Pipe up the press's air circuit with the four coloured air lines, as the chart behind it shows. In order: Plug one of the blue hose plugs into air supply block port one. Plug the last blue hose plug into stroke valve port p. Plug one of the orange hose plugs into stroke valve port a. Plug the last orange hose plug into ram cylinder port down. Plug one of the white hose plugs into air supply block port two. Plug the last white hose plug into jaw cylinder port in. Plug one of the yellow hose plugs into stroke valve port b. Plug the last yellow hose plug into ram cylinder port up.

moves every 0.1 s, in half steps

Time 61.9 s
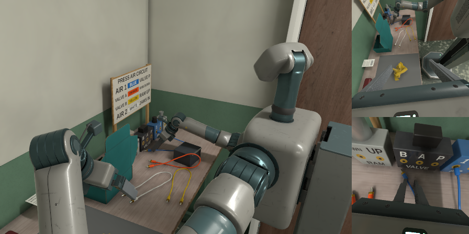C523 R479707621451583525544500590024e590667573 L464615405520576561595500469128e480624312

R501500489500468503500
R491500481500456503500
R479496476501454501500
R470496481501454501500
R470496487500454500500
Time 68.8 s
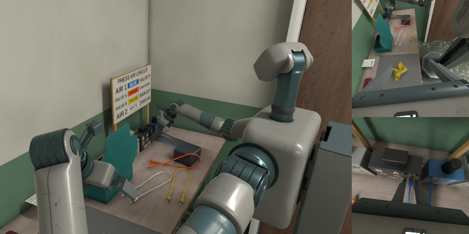C523 R477696641452585521540499592028e581651582 L464615405520576561595500469128e480624312

hold
R503496500
R512478495
R522454488e517498507
R538428479499498501500e533496513
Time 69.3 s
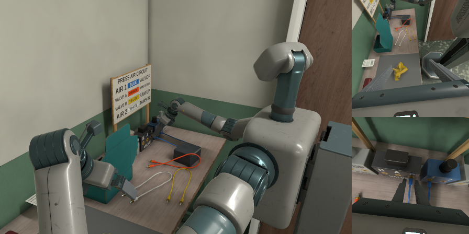C523 R479692640452585521540499592028e583651583 L464615405520577561595500469128e480624312

R544412468499494501500
R549402453500484503500
R550402436503476506500
R547414415501470507500
R541430396500468508500
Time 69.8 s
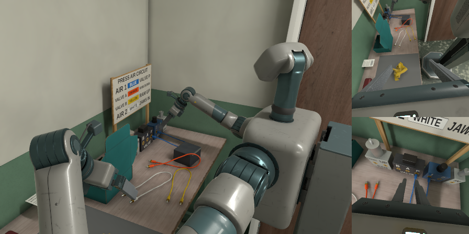C523 R489672628446583516527499596028e597649587 L464615405520576561595500469128e480624312

R532456380500468508500
R523480370500468508500e550526487
R516506365500466508500e544538480
R513524365500466508500
R511542372500468508500
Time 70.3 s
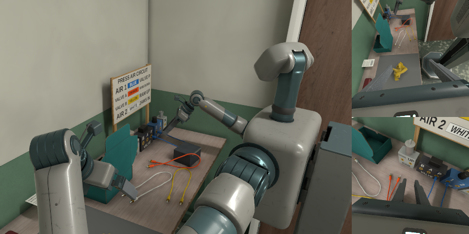C523 R494671600439579503504499600028e609655585 L464615405520576561595500469128e480624312

R508552380497468508500
R504562397497470508500
R500566416498474507500
R496566439497478505500
R494560457498482504500
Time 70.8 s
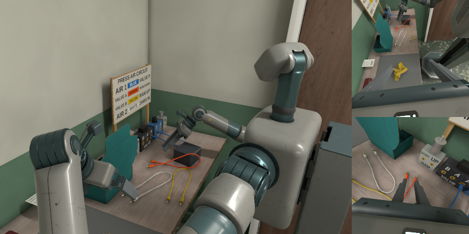C523 R494684581436576490484500599028e616663578 L464615405520576561595500469128e480623312

R494550476498486504500
R495538486
R497526494499496501500
hold
hold
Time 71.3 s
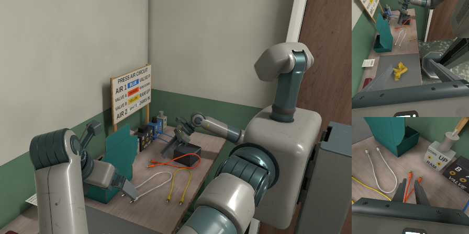C523 R493691579435575486479500598028e617667576 L464615405520577561595500469128e480623312

hold
hold
R478508493
R454520488501502501500
R436536482500504500500
R436548485501506499500
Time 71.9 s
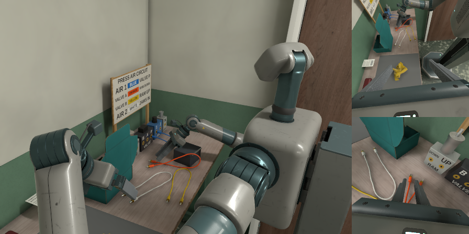C523 R485696577435575487480500598028e611669574 L464615405520577561595500469128e480623312

R450552489e452532468
R466554493501504501500e469528469
R483546496e486522475
R493536498
R499520499
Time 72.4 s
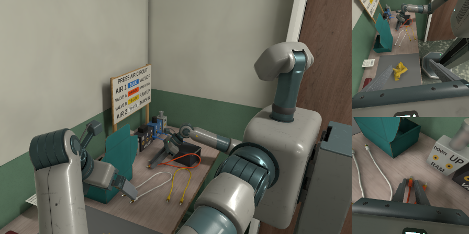C523 R478706575435575488482500598028e604674568 L464615405520576561595500469128e480624312

R500508500
hold
R501498501500500500472
hold
R503498500
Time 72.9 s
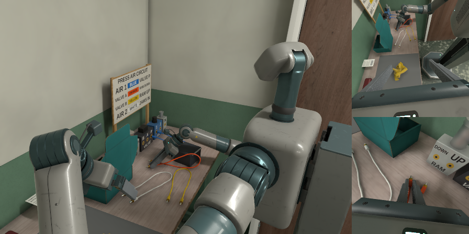C523 R478707575435575488482500598013e604675568 L464615405520576561595500469128e480624312

hold
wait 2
R503478503500502500500
R503456506501506501500
R503428516500514503500
R508414527500520506500
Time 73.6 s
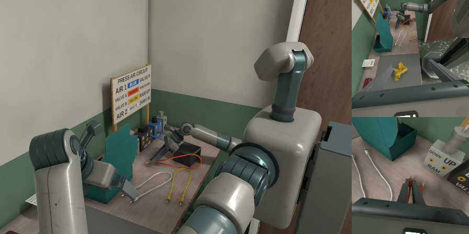C523 R478699577434574492487499599012e604673569 L464615405520576561595500469128e480624312

R513408550498524507500
R519416575500528508500
R524434599500530508500
R529458616500530508500e520488514
R532482625500532508500
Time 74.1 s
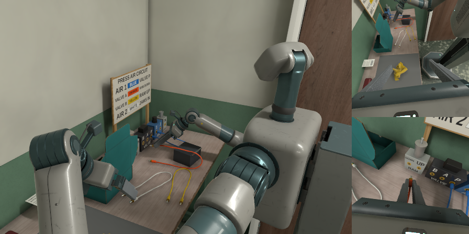C523 R482685593430571504506500600012e607669574 L464615405520576561595500469128e480624312

R532498625502532509500
R526514619504532507500
R518528610504530507500
R503542594504526507500
R487548576504524507500
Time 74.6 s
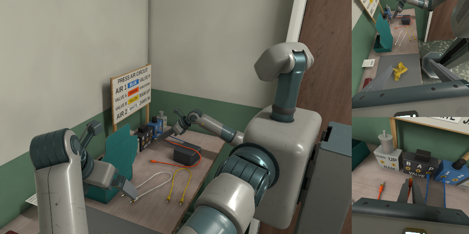C523 R486689620428566522529500596012e610669574 L464615405520577561595500469128e480623312

R473546557503520506500
R465536539503516503500
R463524525501510501500
R469512517501506501500
R480504510
